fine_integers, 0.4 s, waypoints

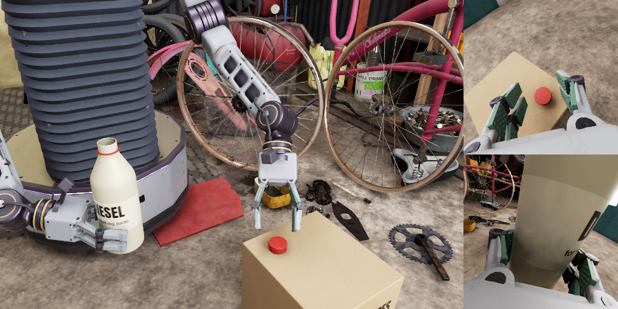R 542 -32 303, 46 87 -17, 88 -47 -1, 79. L 683 249 300, 60 -37 -71, -53 -85 -1, 66. Camera 1175 -122 803, -77 41 -49, 47 88 0
54245,-3182,30269,-17158,-10258,-14371,7931,68338,24896,30033,26239,-7615,10932,6627

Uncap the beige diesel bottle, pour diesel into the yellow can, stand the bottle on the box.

54262,-3188,30347,-17159,-10255,-14378,6765,65436,21926,32361,23648,-14375,12286,10457
